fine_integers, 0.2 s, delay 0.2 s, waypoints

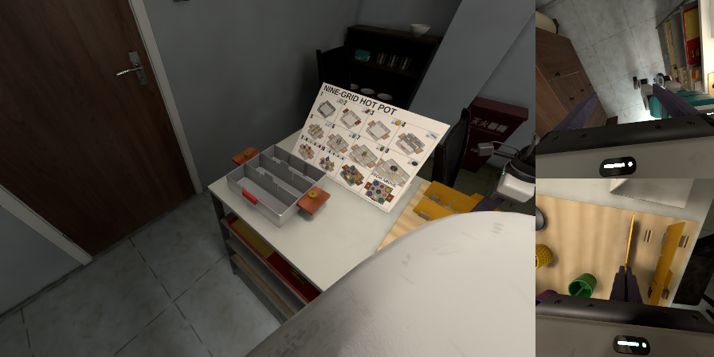R 103 -693 89, 0 0 -100, 18 -98 0, 3. L 301 322 496, 0 0 -100, 0 -100 0, 128. Base. Head -34 45. Camera 137 -46 575, 59 -40 -70, -57 -82 0
10323,-69297,8851,-31261,-2900,-8,273,30098,32166,49648,31414,16,8,12800,0,0,0,-6020,7806

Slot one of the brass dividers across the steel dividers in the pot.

10323,-69297,9551,-31260,-2882,-10,0,30103,32169,49646,31413,17,8,12800,0,3,-1,-5854,7781
